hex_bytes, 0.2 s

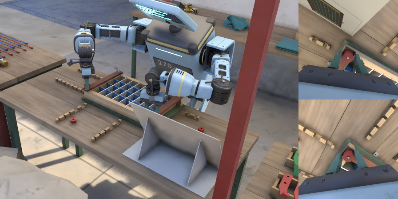R -302 882 1600, 0 100 0, -21 0 98, 39. L 59 881 1343, 1 100 0, -95 1 31, 39. Base. Camera 960, 3 51 86, 100 -5 0

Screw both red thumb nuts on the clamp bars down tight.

7FE7FE8058027FC309A608018008007FC7EF309A60800800800
